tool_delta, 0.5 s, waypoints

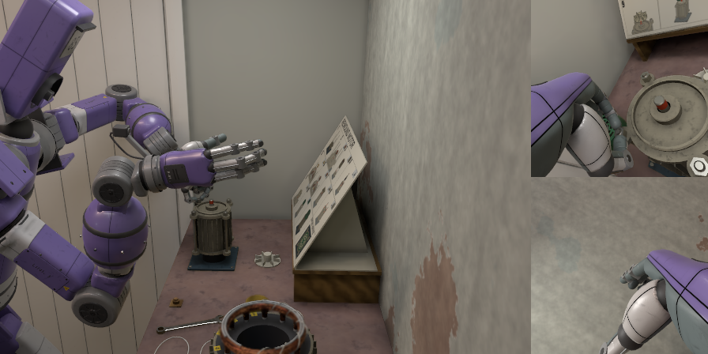R -49 258 861, 79 -18 59, 58 -10 -81, 96, tips 15 -12 123, 21 106 124, 4 106 125, -13 107 122. L -195 586 1367, 0 100 0, -69 0 -73, 4, tips 17 -32 106, 18 -57 108, 6 -43 74, -10 -40 66. Base. Camera 747, 0 35 94, 100 0 0

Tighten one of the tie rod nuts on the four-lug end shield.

R500500500500500500500t500500500 L500500500500500500496t503476487i505522484m500500496r500500496 B500500500
